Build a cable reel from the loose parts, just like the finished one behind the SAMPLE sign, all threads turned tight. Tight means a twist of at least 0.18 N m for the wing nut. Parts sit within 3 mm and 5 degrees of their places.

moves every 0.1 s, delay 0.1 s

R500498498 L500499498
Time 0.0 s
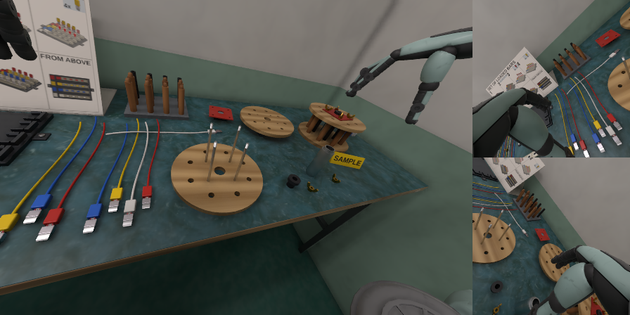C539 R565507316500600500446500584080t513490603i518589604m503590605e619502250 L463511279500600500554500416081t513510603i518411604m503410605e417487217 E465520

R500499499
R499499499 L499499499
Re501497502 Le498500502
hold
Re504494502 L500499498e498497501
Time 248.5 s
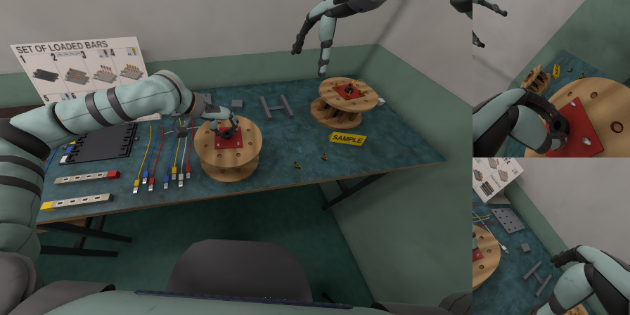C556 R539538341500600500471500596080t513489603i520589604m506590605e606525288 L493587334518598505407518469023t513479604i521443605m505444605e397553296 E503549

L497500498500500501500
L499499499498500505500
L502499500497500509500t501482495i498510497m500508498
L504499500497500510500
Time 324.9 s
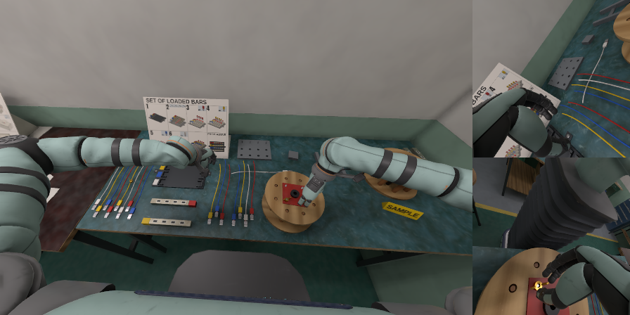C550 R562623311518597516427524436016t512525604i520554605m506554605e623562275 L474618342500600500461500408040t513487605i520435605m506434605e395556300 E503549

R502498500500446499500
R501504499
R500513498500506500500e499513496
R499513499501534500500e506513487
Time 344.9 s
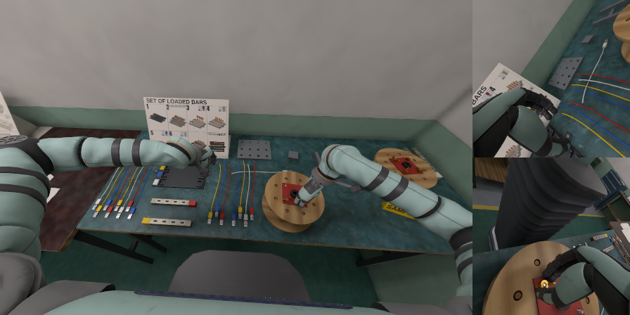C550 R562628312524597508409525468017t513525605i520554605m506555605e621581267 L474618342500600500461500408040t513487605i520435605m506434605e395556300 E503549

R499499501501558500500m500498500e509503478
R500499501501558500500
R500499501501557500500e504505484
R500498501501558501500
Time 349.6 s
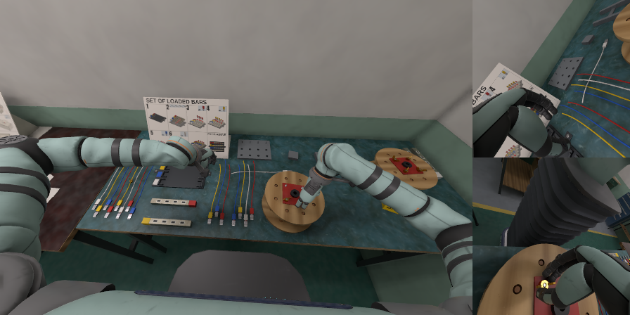C550 R562628312521597513418525448017t513525604i520554605m505555605e618584268 L474618342500600500461500408040t513487605i520435605m506434605e395556300 E503549

R499499501500558500500m500498500
R499499501500557500500e507505477
R500499501501557500500
R500499500501558500500e503506483
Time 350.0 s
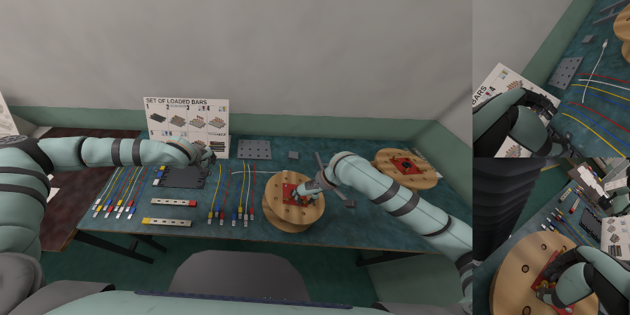C550 R562628312524597492408525530017t513525604i520554605m506555605e622586258 L474618342500600500461500408040t513487605i520435605m506434605e395556300 E503549

R500499500500558500500m499497500
R501499500500557500500e495510494
R501499500500557500500
R501499500500558500500
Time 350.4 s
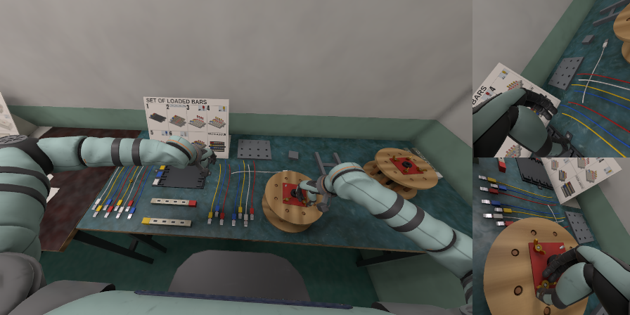C550 R562628312512597478455525585017t512525604i520554605m505555606e622589253 L474618342500600500461500408040t513487605i520435605m506434605e395556300 E503549

R501500500500558500500e485515511
R502500500500557499500m500496499
R502499500500552499500
R501499499500532499500
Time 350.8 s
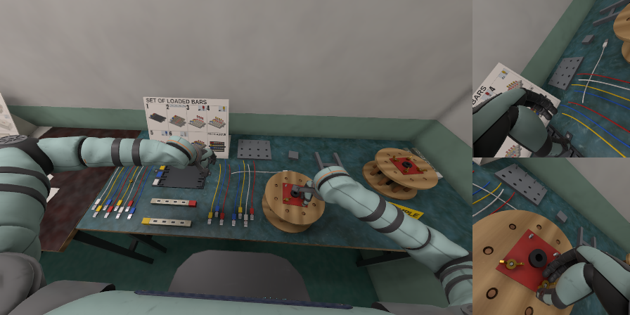C550 R562628313488597478545525585017t512525604i520554605m505554606e616594257 L474618342500600500461500408040t513487605i520435605m506434605e395556300 E503549

R500499499500511499500
Rm500496498
R500499498t501502500
R500498498t502499500i500503500m500500498 L499498499500499500500t500497500i500503500m500503500
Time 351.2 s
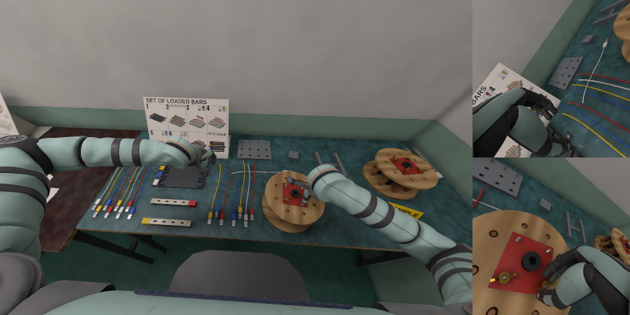C550 R562628313484597481561525576017t512524604i520554605m506554606e614594261 L474618342500600500461500408040t513487605i520435605m506434605e395556300 E503549

R500490498t502496500i500505500m500503498 L493500500500496500500t500494500i500505500m500505500
R500481499 L485501500500491500500i500505500m500505500
R499472499501497500500t500497500m499502499 L471504501500483500500t500495500i500505500m500505500
R498469501501493499500m500502501e510472518 L459506503500476500500t500496499i499502499m500502499
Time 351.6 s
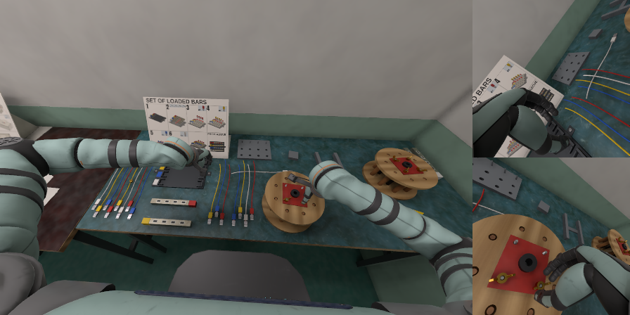C550 R562623313485597481560525576024t513521604i520558605m506556604e615591263 L469619342500600500471500404031t513482605i520439605m506439605e393556299 E503549

R496478503503486498500e505485510 L451508504500471500500t500499500i500502500m500502500
R494490505505478497500e497508495 L447509505501469500500t500496499i500503499m500502499
R493497507506472497500e493521485 L446509505501468501500t501490498i500506499m500505499
R493500508507469497500e492525479 L446508505500467501500t500499500i499500500m500501500
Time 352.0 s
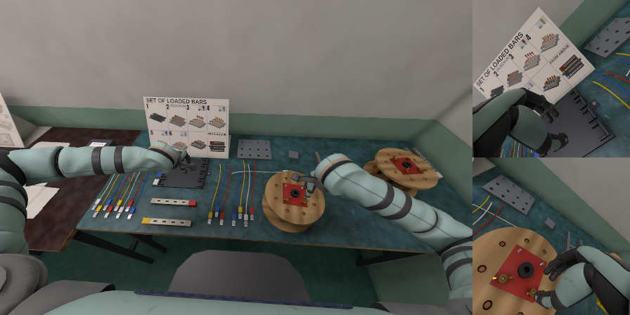C550 R560616315493598483539518590026t513520604i520559605m506558605e618587266 L448623344501600500515500401024t513479604i520442605m506442605e387557292 E503549

R494501507509468498500e496520478 L447509504500467501500t500503501i500498501m500499501
R494501507509468499500e503509480 L447509505500467501500
R495501507508470500500e507501483 L446509505500467500500
R496501506507474501500 L446508505500468500500
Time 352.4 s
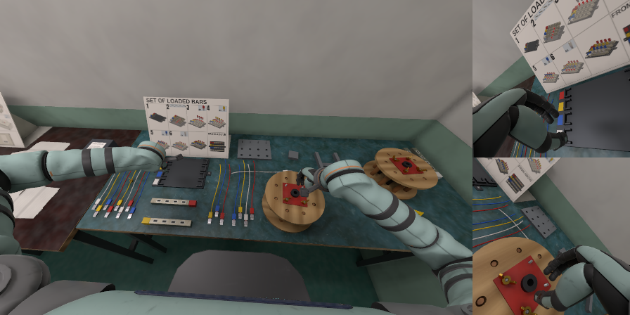C550 R557616319501600494493506600026t513520604i520559605m506558605e616594258 L424628347500600500560500420025t513479605i520442605m506442605e382556287 E503549

R497502503505483501500 L446509505500468501500
R498502501503491501500 L447509505500468501500
R499501500501496501500 L447508505500467501500
L447508504500467500500
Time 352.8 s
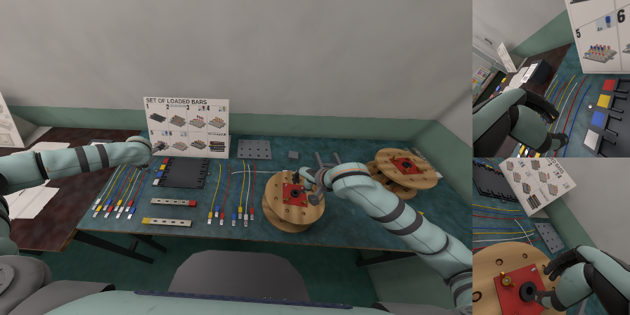C550 R556618321500600500471500596026t513520604i520559605m506558605e618593253 L400632349500600500591500458026t513480605i520442605m506442605e381557285 E503549

L447510505500468500500
L449512505500470501500
L461518503500476501500e513513512
L475523501501484501500
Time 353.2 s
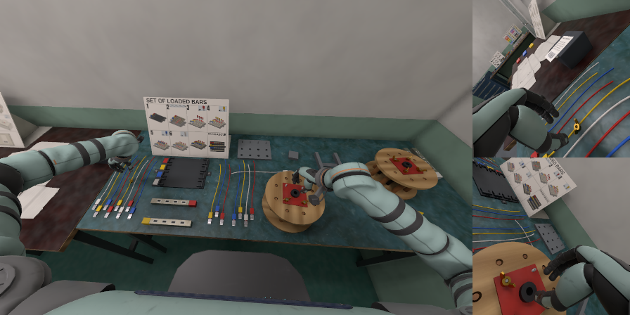C550 R556618321500600500470500595026t513520604i520559605m506558605e619593253 L378638352500600500600500504026t513480605i520442605m506442605e383560287 E503549

L488522501501492501500
L497518500
R501499498 L501509499
hold
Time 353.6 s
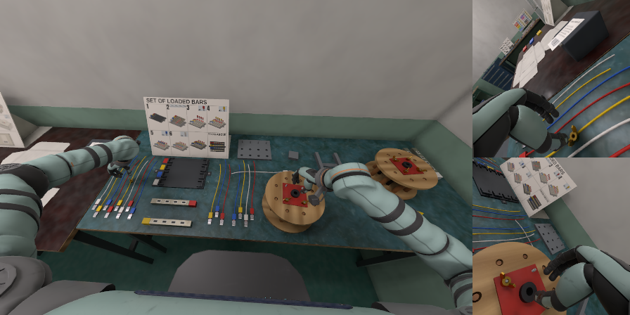C550 R556618321500600500470500596026t513520604i520559605m506558605e619593253 L373647352500600500599500514026t513480605i520442605m506442605e388567290 E503549

hold
hold
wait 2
L501498500
R501499499 L502498500
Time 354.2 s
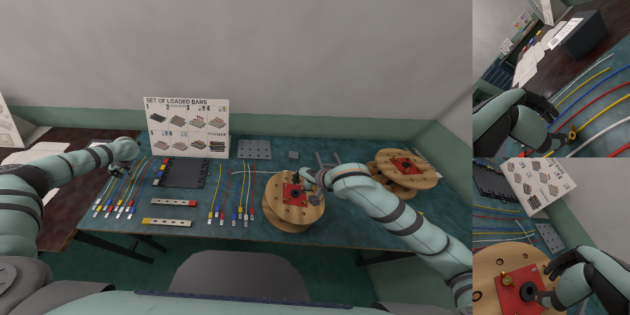C550 R556618321500600500470500596026t513520604i520559605m506558605e619593253 L373647352500600500599500514026t513480605i520442605m506442605e388567290 E503549

hold
hold
hold
L501498499500505500500
L501499499500511500500
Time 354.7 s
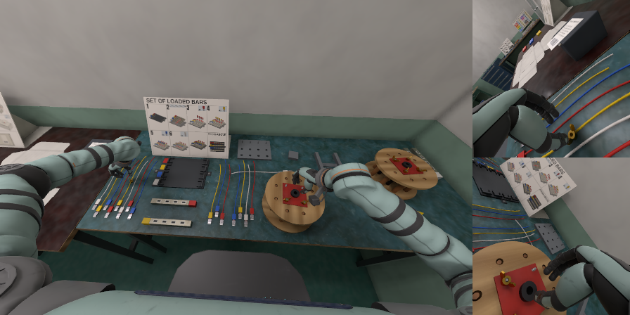C550 R556618321500600500470500596026t513520604i520559605m506558605e619593253 L374647352500600500599500514026t513480605i520442605m506442605e389567290 E503549

L500500498500519500500
L500499498500525500500
L500499499500528499500
L500500499500528499500
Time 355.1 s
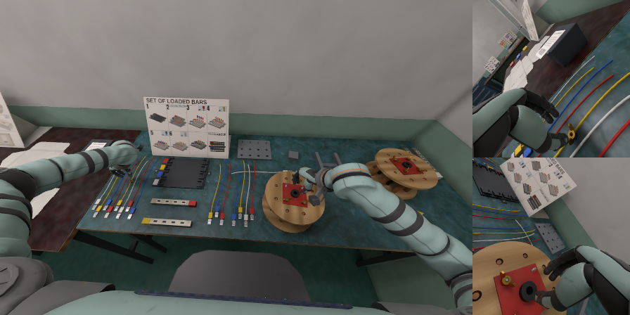C550 R556618321500600500470500596026t513520604i520559605m506558605e619593252 L374648352499600500600501492026t513480605i520442605m506442605e384565286 E503549

L501500499500528500500
L501500499501528500500
L501500499501528500500e490490487
L500500498500528500500
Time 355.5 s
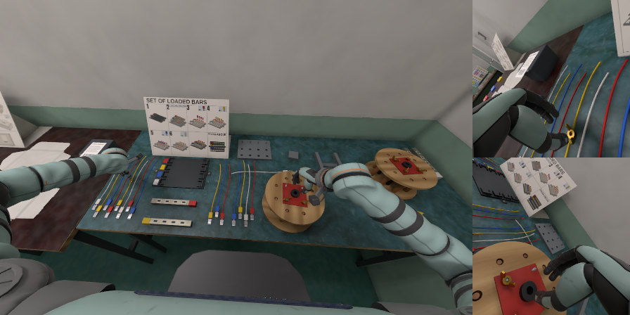C550 R556618321500600500470500596026t513520604i520559605m506558605e619593253 L374648352500600500585500447026t513480605i520442605m506442605e379562279 E503549

L500499499500528500500
L500499499500528499500
L501500498500528499500
L500500498500529500500
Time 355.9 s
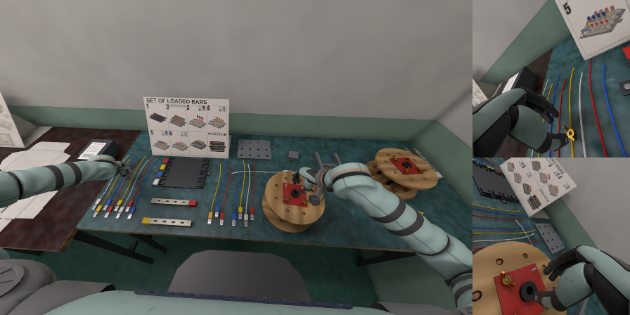C550 R556618321500600500470500596026t513520604i520559605m506558605e619593253 L374649352500600500555500416026t513480605i520442605m506442605e376559275 E503549

L501500499500529500500
L501501499500528499500e505486513
L502501499500524499500
L501498500501519500500
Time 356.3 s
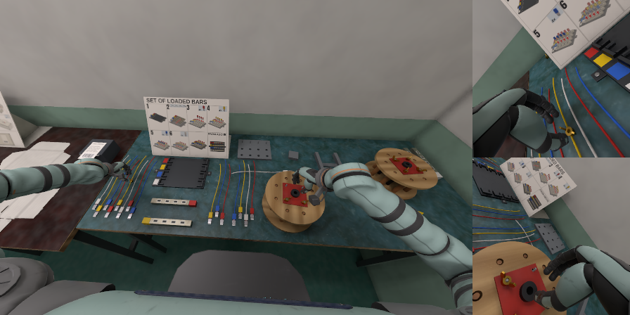C550 R556618321500600500470500596026t513520604i520559605m506558605e619593253 L374650352500600499514499401026t513480605i520442605m506442605e376555277 E503549

L500497500501517501500e517484527
L499498499500521501500e514496520
L500500497499526500500e511505513
L501500497499528500500e506513506
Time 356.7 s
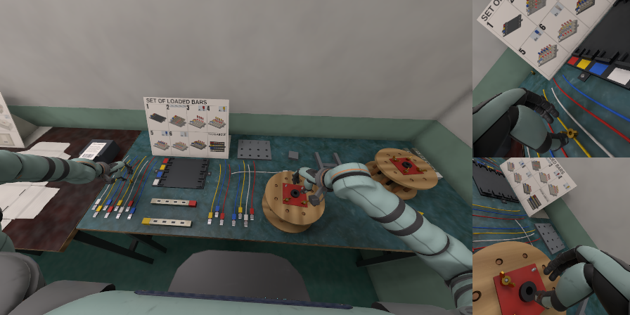C550 R556618321500600500470500596026t513520604i520559605m506558605e619593252 L374650352499600501484501401026t513480605i520442605m506442605e382549287 E503549

L501501497500528500500e503520502
L501501497500527500500
L500501498499525500500e509525505
L501504499499518500500
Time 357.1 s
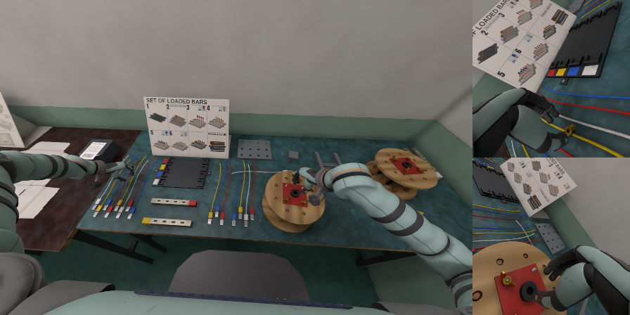C550 R556618321500600500470500596026t513520604i520559605m506558605e619593253 L374651352500600501444500417026t513480605i520442605m506442605e385555290 E503549

L501509498500510500500
R501499499 L501512499
L501513499
L501509499500500500500
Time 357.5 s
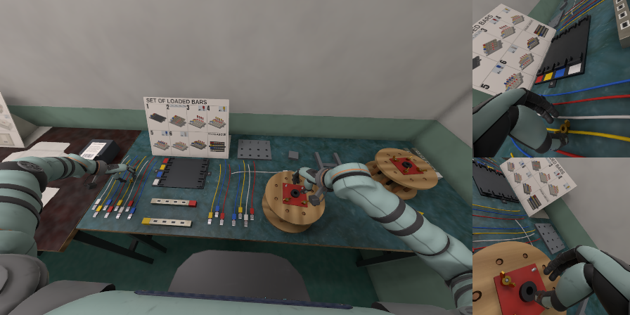C550 R556618321500600500470500596026t513520604i520559605m506558605e619593252 L374655352500600500430500429026t513480605i520442605m506442605e389566291 E503549

hold
hold
hold
L501499497
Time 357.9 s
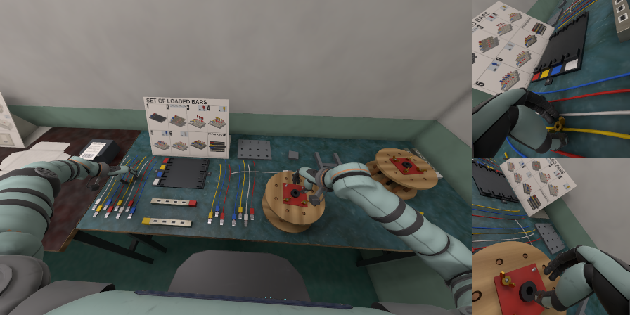C550 R556618321500600500470500596026t513520604i520559605m506558605e619593253 L374658352500600500430500429026t513480605i520442605m506442605e391571291 E503549

L501499496501500500500
hold
hold
hold
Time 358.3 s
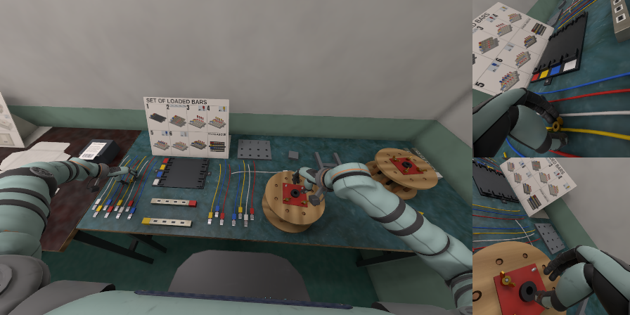C550 R556618321500600500470500596026t513520604i520559605m506558605e619593253 L374658351500600501430501429026t513480605i520442605m506442605e390570291 E503549

Lt500494500i500505500m500505500
hold
Lt500494500i500506500m500505500
Lt500495500i500506500m500505500
Lt500495500i500506500m500505500
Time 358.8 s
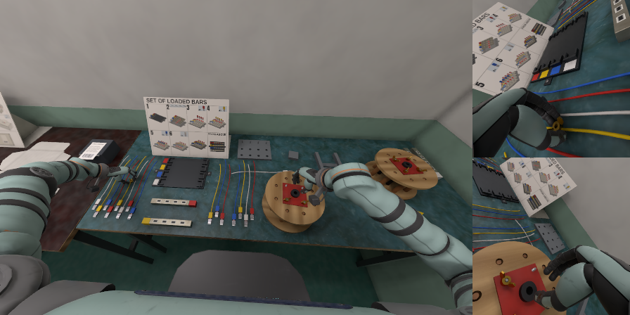C550 R556618321500600500470500596026t513520604i520559605m506558605e619593253 L374658351500600501430500429016t513475605i520446605m506446605e390570291 E503549

Lt500495500i500506500m500505500
Lt500495500i500506500m500506500
Lt499500500i500506500m500500499
Lt500495498i499502499m500503498
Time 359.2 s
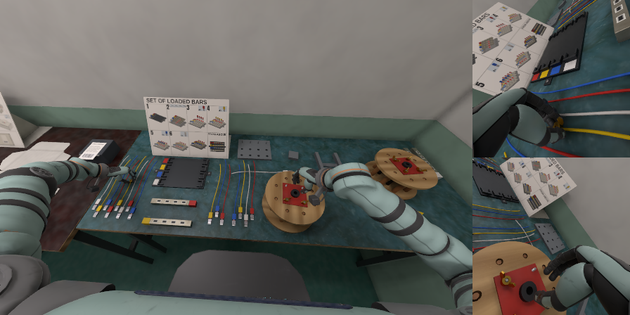C550 R556618321500600500470500596026t513520604i520559605m506558605e619593253 L374658351500600501430500429008t513472605i520452606m506450606e390570291 E503549

Lt500490496i499502498m499504497
Lt501488496
Lt501492498m499504499
L501494499
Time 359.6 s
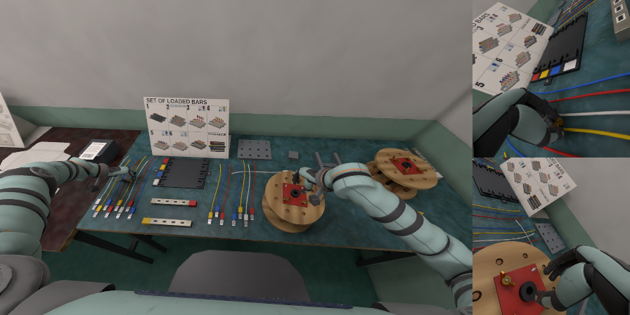C550 R556618321500600500470500596026t513520604i520559605m506558605e619593253 L374658351500600501430500429006t513471604i520453605m505450605e390570291 E503549

L501487499i499503499m500505498
L501482499500497500500
L500480499500491500500
L500479500500484500500t500492497
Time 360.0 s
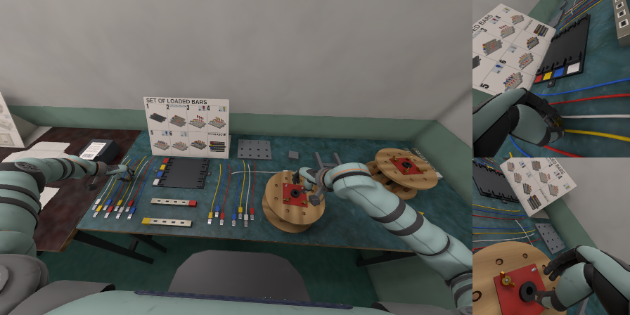C550 R556618321500600500470500596026t513520604i520559605m506558605e619593253 L374654351500600501431500427006t513470605i520453605m505450606e387563290 E503549

L500478501500477500500t500491497i499504499m500505498
L499476501500472500500t500490497m500506498
L499475501500470499500
L499476501500469499500
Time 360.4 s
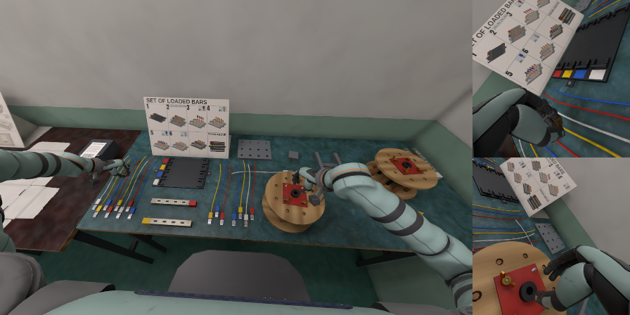C550 R557618321500600500470500596026t513520604i520559605m506558605e619593253 L373645352499600501459500409006t513470604i520453605m505450606e381548286 E503549

L499476502500469500500
L499477502499471500500
L499478501499473500500
L499483501500478501500
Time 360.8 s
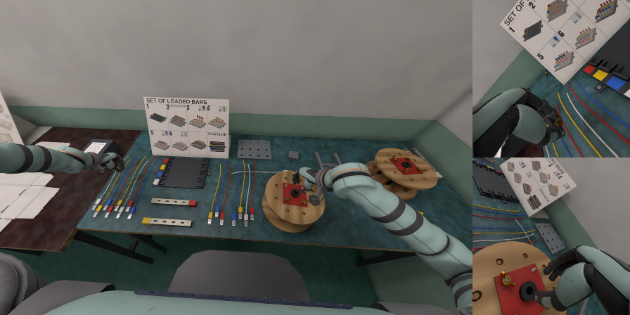C550 R556618321500600500470500596026t513520604i520559605m506558605e619593253 L373635353501600500504500400005t513470605i520453605m506450606e379536283 E503549

L499489500500486501500
L500494499500493500500e499499498
hold
hold
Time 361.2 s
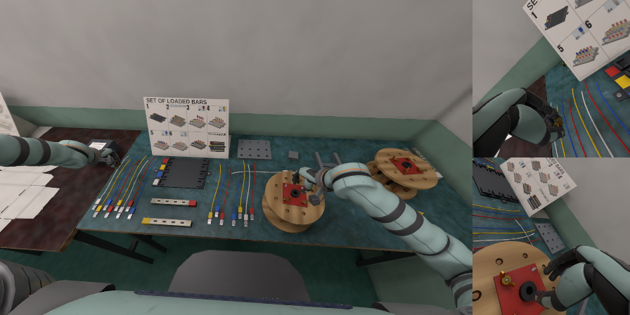C550 R556618321500600500470500596026t513520604i520559605m506558605e619593253 L372630354500600500528500404005t513470605i520453605m506450606e380532282 E503549

hold
hold
L509496497
L519493494500499500500e494501491
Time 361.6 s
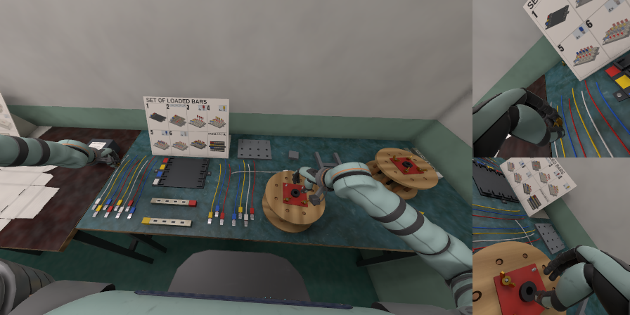C550 R556618321500600500470500596026t513520604i520559605m506558605e619593253 L373630353500600500528500404005t513470605i520453605m506450606e380532282 E503549

L535490488e490501483
L549487483500499500500
L557485481500499500500
L561483480500499500500
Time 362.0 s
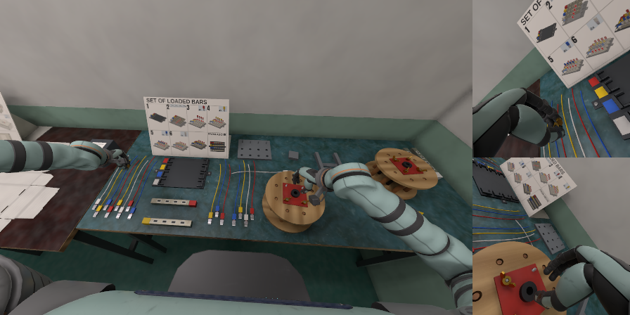C550 R557618321500600500470500596026t513520604i520559605m506558605e619593253 L390626348500600500529500404005t513470605i520453605m506450606e377532276 E503549

L563484480500499500500
L563485480500499500500e510496517
L563484480500499499500e515496523
L562484480500499499500e518497527
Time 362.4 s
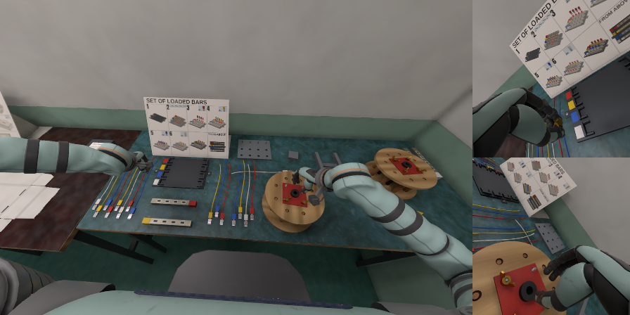C550 R556618321500600500470500596026t513520604i520559605m506558605e619594253 L417620340499600501531501405005t513470605i520453605m506450606e378530279 E503549

L562485479499499500500e524499533
L562483480499498500500e533495539
L561485480t500491497i500503499m499507497e541496541
L557489481500499500500e546497539
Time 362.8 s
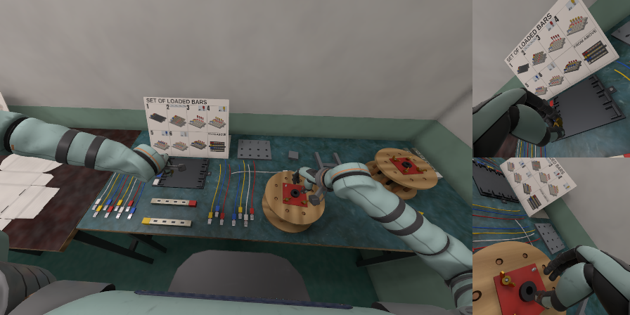C550 R556618321500600500470500596026t513520604i520559605m506558605e619593253 L444613331500600500533500406005t513470605i520453605m506450606e389529293 E503549

L544499485
L529508490
L514515494
L503516497
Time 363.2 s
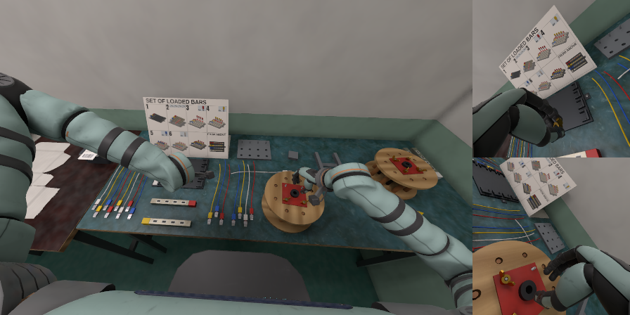C550 R556618321500600500470500596026t513520604i520559605m506558605e618593253 L461614326499600500534500406005t513470605i520454605m505450606e405530307 E503549

L498510499
L498503499
hold
hold
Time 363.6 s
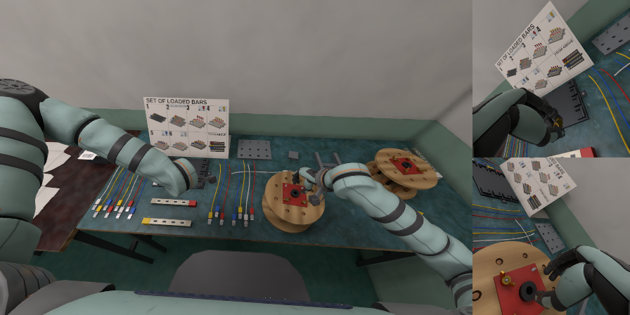C550 R556618321500600500470500596026t513520604i520559605m506558605e619593253 L462619326500600500534500406005t513470605i520454605m505450606e408534309 E503549

B500499500
B501494500
B502485500
B503474500
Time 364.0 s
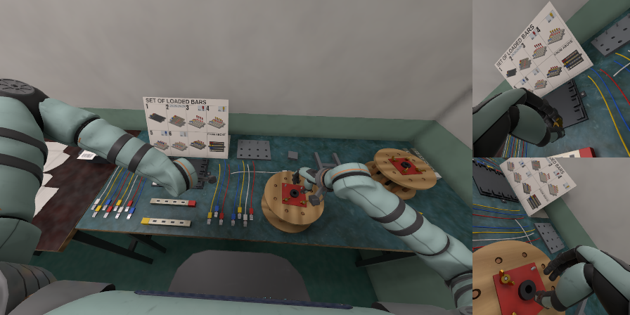C550 R557618321500600500470500596026t513520604i520559605m506558605e619593253 L462619326500600500534500406005t513470605i520454605m505450606e408534309 E503549

B504464499
B505455499
B505447499
B506441499
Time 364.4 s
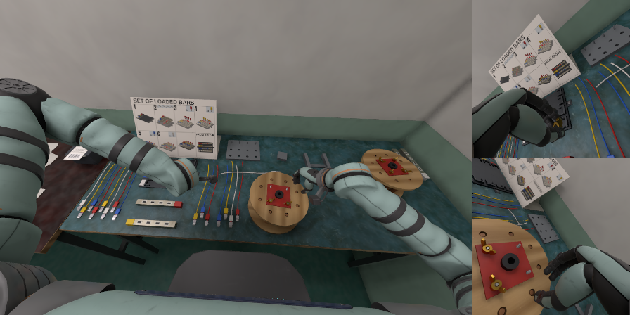C550 R557618321500600500470500596026t513520604i520559605m506558605e617593252 L462619326500600500534500406005t513470605i520454605m505450606e407534309 E503549

B507438499
B507435499
B506435499
B506436499
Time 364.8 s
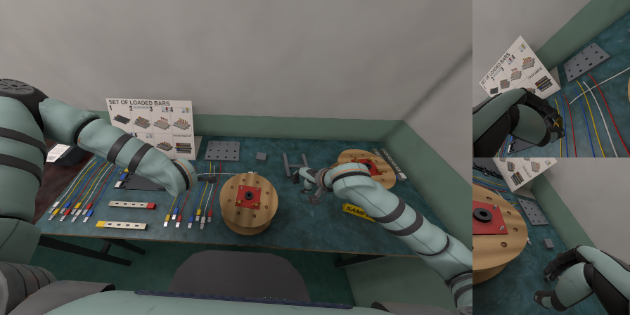C550 R556618321500600500470500596026t513520604i520559605m506558605e615593252 L461619326500600500534500406005t513470605i520454605m505450606e404534308 E503549

B507440499
B506445499
B505452499
R495497499500500499500 B504460499
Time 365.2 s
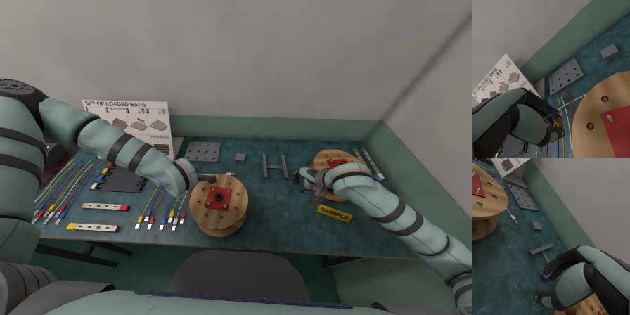C550 R556618321499600500470500596026t513520604i520559605m506558605e617593253 L461618326499600500534500406005t513470605i520454605m505450606e406534309 E503549

B503470499
B502480500
B501491500
R497498499
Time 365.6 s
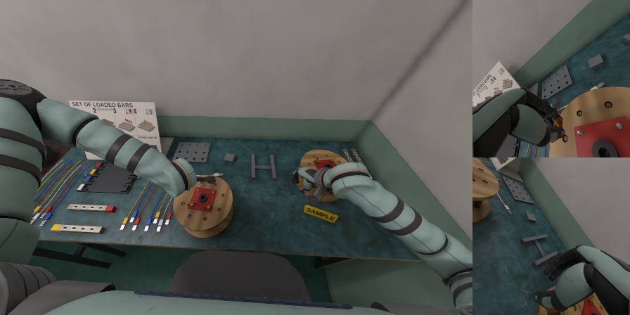C550 R555618321500600500470500595026t513520604i520559605m506558605e616593253 L460618325499600500534500406005t513470605i520454605m505450606e405534308 E503549

hold
hold
hold
hold
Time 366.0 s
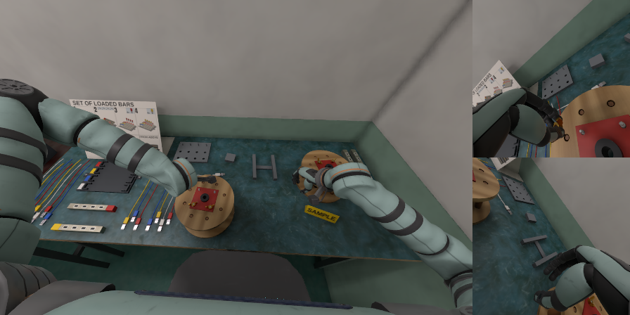C550 R557618321500600500470500596026t513520604i520559605m506558605e619593253 L462619326500600500534500406005t513470605i520454605m505450606e409534309 E503549

L505505499
L507513499500499500500
L507516499
L505515499m500507496
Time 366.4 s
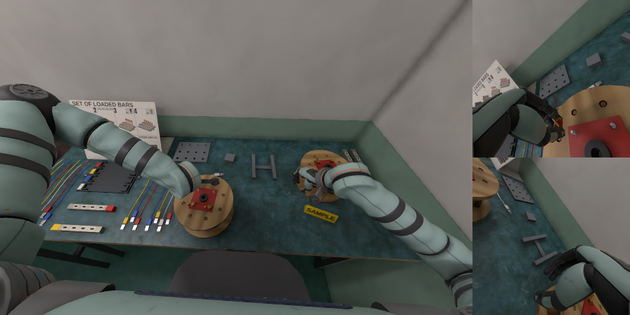C550 R556618321500600500470500596026t513520604i520559605m506558605e618593253 L463623326500600500535500406005t513470605i520454605m505450606e409536310 E503549

L503508498
hold
hold
hold
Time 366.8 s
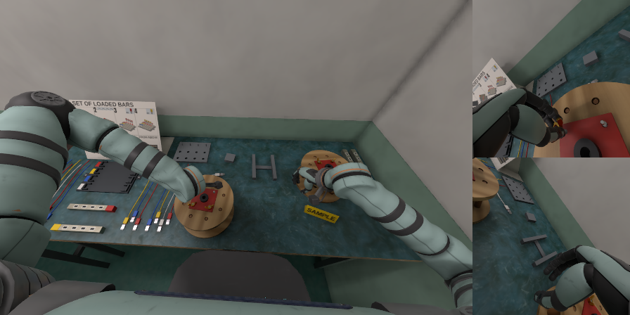C550 R556618321500600500470500596026t513520604i520559605m506558605e618593253 L465626325500600500535500406005t513470605i520454605m505451605e412540312 E503549

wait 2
L498499500
hold
L498499499
L499499498
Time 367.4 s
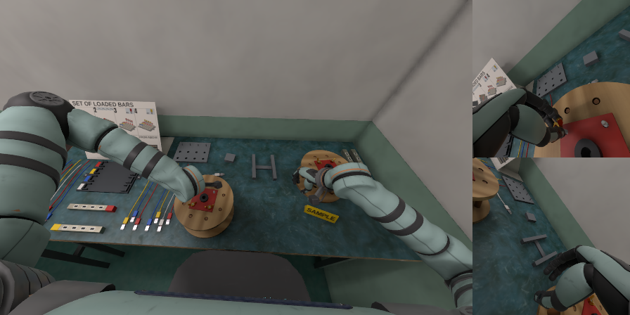C550 R556618321500600500470500596026t513520604i520559605m506558605e618593253 L464626326500600500535500406005t513470605i520454605m505451605e412540311 E503549

hold
hold
L500500499501499498500
L501502498501499496500
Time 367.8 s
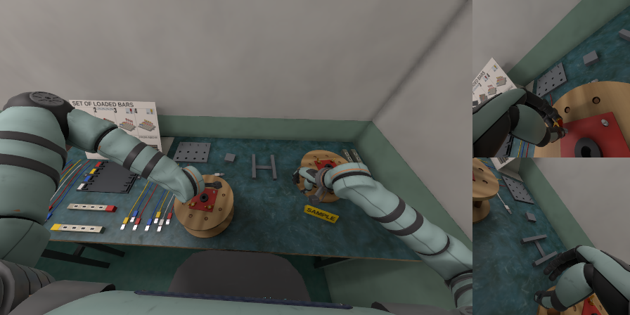C550 R556618321500600500470500596026t513520604i520559605m506558605e618593253 L464626325500600500535500406005t513470605i520454605m505451605e412540311 E503549

L501501498501500497500
hold
hold
L499499499501500499500
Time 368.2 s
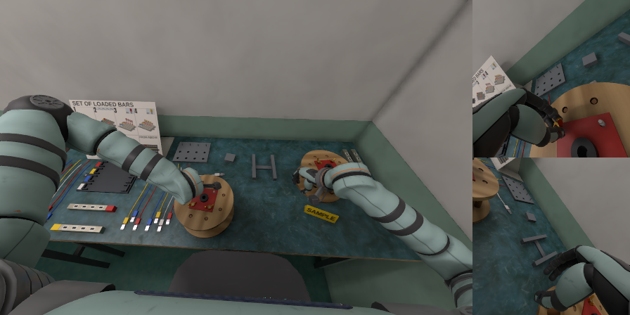C550 R556618321500600500470500596026t513520604i520559605m506558605e618593253 L465627325504600501535500406005t513470605i520454605m505451605e411541311 E503549

L498500499501500498500e492508496
L498501499e492510496
L499502499e494511497
L500503499e497507499
